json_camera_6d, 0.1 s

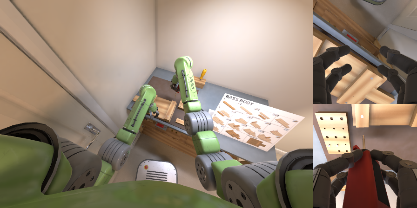R 158 -122 782, 6 34 94, -93 -33 18, 10, tips 20 -10 143, 18 16 145, -18 25 146, -18 -21 145. L -44 82 752, 1 55 83, -98 18 -10, 47, tips 18 31 147, 18 -31 147, -18 -31 147, -18 31 147. Base. Camera 793, 0 -55 -84
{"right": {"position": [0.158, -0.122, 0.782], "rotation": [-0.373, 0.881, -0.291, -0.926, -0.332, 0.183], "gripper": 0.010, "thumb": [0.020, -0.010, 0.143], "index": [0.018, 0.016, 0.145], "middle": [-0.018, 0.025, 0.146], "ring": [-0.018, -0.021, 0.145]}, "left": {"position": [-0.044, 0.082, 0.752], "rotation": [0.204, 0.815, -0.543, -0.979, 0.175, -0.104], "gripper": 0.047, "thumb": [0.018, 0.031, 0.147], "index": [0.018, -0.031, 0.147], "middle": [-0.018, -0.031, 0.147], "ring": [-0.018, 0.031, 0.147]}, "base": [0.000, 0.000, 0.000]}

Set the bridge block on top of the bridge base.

{"right": {"position": [0.157, -0.122, 0.781], "rotation": [-0.373, 0.881, -0.290, -0.926, -0.331, 0.184], "gripper": 0.000, "thumb": [0.019, 0.013, 0.129], "index": [0.018, -0.024, 0.119], "middle": [-0.016, -0.019, 0.123], "ring": [-0.016, 0.022, 0.120]}, "left": {"position": [-0.045, 0.083, 0.753], "rotation": [0.204, 0.814, -0.544, -0.979, 0.176, -0.103], "gripper": 0.047, "thumb": [0.018, 0.032, 0.147], "index": [0.018, -0.032, 0.147], "middle": [-0.018, -0.031, 0.147], "ring": [-0.018, 0.031, 0.147]}, "base": [-0.009, -0.003, -0.089]}
